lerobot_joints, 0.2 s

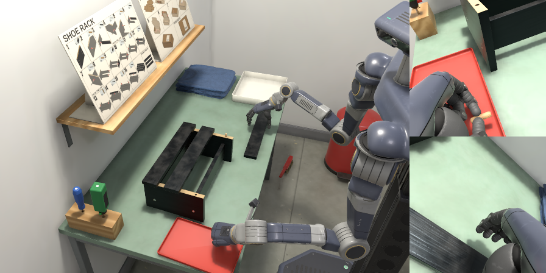R joints 69 23 -42 87 32 -70 -27, 481 -414 59, 0 0 -100, 100 1 0, 81, tips 15 -1 124, 21 94 126, 4 94 126, -12 95 121, -27 96 107. L joints 75 7 -53 93 38 -69 -17, 463 249 30, 0 -38 -93, -100 0 0, 0, tips 18 -36 106, 19 -54 108, 7 -44 67, -10 -42 60, -22 -41 54. Torso joints 640. Base. Camera 289 1013 1093, 25 -75 -62, -95 -32 0
{"right_j1.pos": 69.4, "right_j2.pos": 22.8, "right_j3.pos": -42.4, "right_j4.pos": 86.6, "right_j5.pos": 32.2, "right_j6.pos": -70.1, "right_j7.pos": -27.2, "right_grip.pos": 84, "right_thumb_x.pos": 15.1, "right_thumb_y.pos": -1.0, "right_thumb_z.pos": 124.5, "right_index_x.pos": 20.7, "right_index_y.pos": 94.5, "right_index_z.pos": 125.5, "right_middle_x.pos": 4.2, "right_middle_y.pos": 94.4, "right_middle_z.pos": 125.7, "right_ring_x.pos": -12.4, "right_ring_y.pos": 94.9, "right_ring_z.pos": 121.4, "right_little_x.pos": -27.5, "right_little_y.pos": 95.9, "right_little_z.pos": 106.6, "left_j1.pos": 74.7, "left_j2.pos": 6.9, "left_j3.pos": -53.5, "left_j4.pos": 92.7, "left_j5.pos": 37.6, "left_j6.pos": -68.6, "left_j7.pos": -17.3, "left_grip.pos": 0, "left_thumb_x.pos": 17.6, "left_thumb_y.pos": -36.4, "left_thumb_z.pos": 106.1, "left_index_x.pos": 18.7, "left_index_y.pos": -53.8, "left_index_z.pos": 108.5, "left_middle_x.pos": 6.6, "left_middle_y.pos": -44.2, "left_middle_z.pos": 67.1, "left_ring_x.pos": -10.4, "left_ring_y.pos": -41.9, "left_ring_z.pos": 60.1, "left_little_x.pos": -21.7, "left_little_y.pos": -40.7, "left_little_z.pos": 54.5, "t1.pos": 640.3, "forward.pos": 0.0, "left.pos": 0.0, "turn_left.pos": 0.0}

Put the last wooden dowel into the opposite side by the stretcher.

{"right_j1.pos": 69.4, "right_j2.pos": 22.8, "right_j3.pos": -42.4, "right_j4.pos": 86.5, "right_j5.pos": 32.2, "right_j6.pos": -70.0, "right_j7.pos": -27.3, "right_grip.pos": 84, "right_thumb_x.pos": 15.2, "right_thumb_y.pos": -1.0, "right_thumb_z.pos": 124.5, "right_index_x.pos": 20.6, "right_index_y.pos": 94.7, "right_index_z.pos": 125.5, "right_middle_x.pos": 4.2, "right_middle_y.pos": 94.6, "right_middle_z.pos": 125.7, "right_ring_x.pos": -12.4, "right_ring_y.pos": 95.0, "right_ring_z.pos": 121.4, "right_little_x.pos": -27.4, "right_little_y.pos": 96.2, "right_little_z.pos": 106.5, "left_j1.pos": 70.4, "left_j2.pos": 8.1, "left_j3.pos": -49.8, "left_j4.pos": 96.3, "left_j5.pos": 36.5, "left_j6.pos": -71.8, "left_j7.pos": -14.1, "left_grip.pos": 0, "left_thumb_x.pos": 17.8, "left_thumb_y.pos": -39.3, "left_thumb_z.pos": 104.9, "left_index_x.pos": 19.2, "left_index_y.pos": -50.7, "left_index_z.pos": 106.9, "left_middle_x.pos": 6.6, "left_middle_y.pos": -44.3, "left_middle_z.pos": 67.3, "left_ring_x.pos": -10.6, "left_ring_y.pos": -42.0, "left_ring_z.pos": 60.2, "left_little_x.pos": -21.3, "left_little_y.pos": -40.7, "left_little_z.pos": 54.5, "t1.pos": 640.9, "forward.pos": -0.1, "left.pos": 0.0, "turn_left.pos": 0.0}
